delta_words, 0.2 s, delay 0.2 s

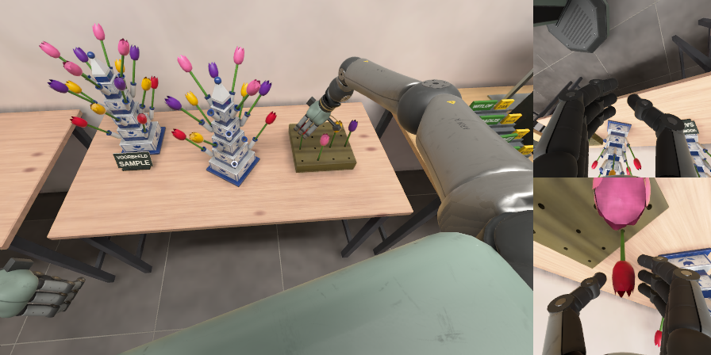R 155 656 693, -33 91 23, -58 -1 -81, 44, tips 0 -31 145, 23 29 147, 0 30 147, -23 30 147. L -439 558 88, 20 96 17, -89 11 45, 14, tips 0 16 145, 23 -15 146, 0 -15 147, -23 -15 147. Base. Head -19 55. Camera 832, 0 83 57, 100 0 0

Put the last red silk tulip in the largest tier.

R down 3 tipaway 0t500499500i500500500m500500500r500500500 L right 0 tipaway 0 open 1t500500500i500500500m500499500r500500500 B500500500
